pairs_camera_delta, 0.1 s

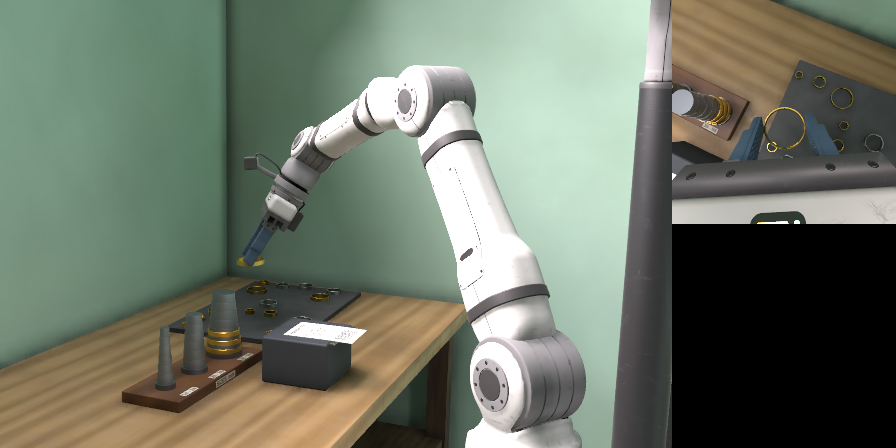R -157 55 1503, -53 84 7, -14 -17 98, 49. Base. Camera 465, 2 -99 -17

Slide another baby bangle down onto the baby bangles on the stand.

position x=-11 y=+2 z=-55 rotation rx=-0.2 ry=-4.5 rz=-1.7 grip=-8 | base forward=+0 left=+0 turn_left=+0.0
